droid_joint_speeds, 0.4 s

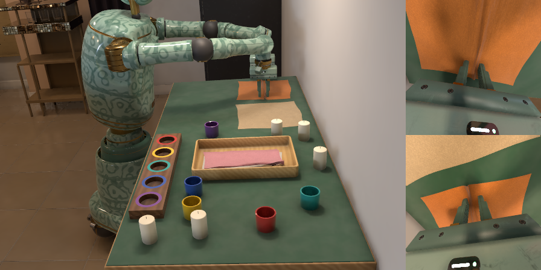R joints 109 4 -107 47 -105 96 -76, 664 -62 813, 0 1 -100, -100 2 0, 22. L joints 100 12 -84 54 117 -109 -15, 665 108 813, 1 0 -100, -100 4 -1, 23. Torso joints 179. Base. Camera 621 -1774 1467, -12 89 -44, 99 10 -8

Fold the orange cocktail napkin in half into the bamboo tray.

[0.01, 0.00, -0.01, 0.01, 0.00, 0.01, -0.01, 0.84, 0.00, 0.00, 0.00, 0.00, 0.01, -0.01, 0.01, 0.85, 0.000, 0.000, 0.000, 0.000]
